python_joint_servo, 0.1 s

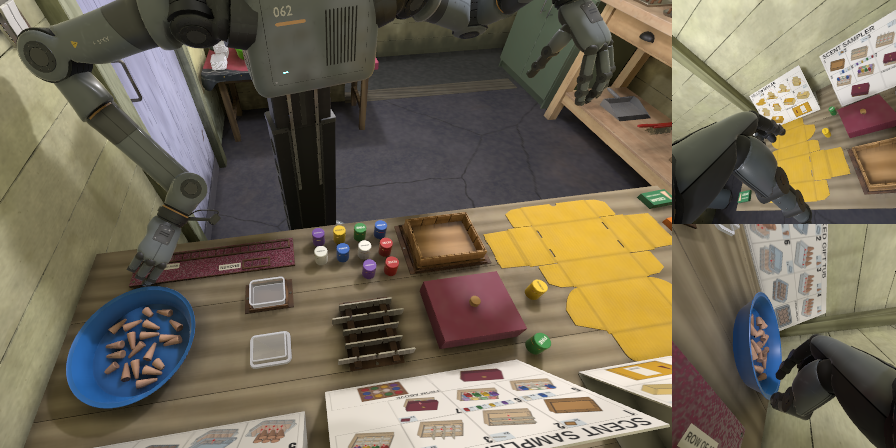R joints -33 79 -38 118 -37 -75 91, 299 -495 909, 3 -72 -70, 95 -20 24, 9, tips 17 29 124, 25 65 125, 6 44 75, -13 40 67. L joints -25 60 57 126 -107 92 -167, 371 420 1226, 1 0 -100, -98 -17 -1, 96, tips 17 13 122, 29 -106 123, 6 -107 125, -18 -107 121. Torso joints 787. Base. Camera 795 -207 1551, -59 21 -78, 35 94 -1
right.servo_j([-0.576, 1.376, -0.666, 2.059, -0.652, -1.311, 1.585])
right.gripper.move(0.009)
right.move_thumb(0.017, 0.029, 0.124)
right.move_index(0.025, 0.065, 0.125)
right.move_middle(0.006, 0.044, 0.075)
right.move_ring(-0.013, 0.040, 0.067)
left.servo_j([-0.439, 1.042, 0.989, 2.205, -1.860, 1.604, -2.914])
left.gripper.move(0.096)
left.move_thumb(0.017, 0.013, 0.122)
left.move_index(0.029, -0.106, 0.123)
left.move_middle(0.006, -0.107, 0.125)
left.move_ring(-0.018, -0.107, 0.121)
torso.move(0.787)
base.move(0.000, 0.000, 0.000)

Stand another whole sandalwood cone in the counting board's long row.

right.servo_j([-0.534, 1.479, -0.541, 2.089, -0.349, -1.010, 1.633])
right.gripper.move(0.010)
right.move_thumb(0.017, 0.028, 0.124)
right.move_ring(-0.013, 0.040, 0.066)
